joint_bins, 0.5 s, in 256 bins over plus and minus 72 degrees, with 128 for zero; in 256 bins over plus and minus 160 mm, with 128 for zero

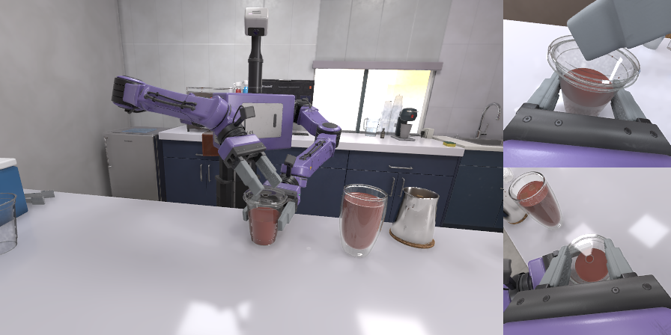R joints 126 67 52 109 68 40 20, 624 -274 1076, 72 26 -64, 34 -94 0, 53. L joints 76 -9 83 54 -12 11 90, 624 -276 996, 56 -80 -21, -82 -57 0, 76. Torso joints 774. Camera 1051 -540 1259, -85 45 -28, 46 89 3

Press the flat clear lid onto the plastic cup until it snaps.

127 128 128 128 127 127 130 144 128 128 128 128 128 128 128 200 128
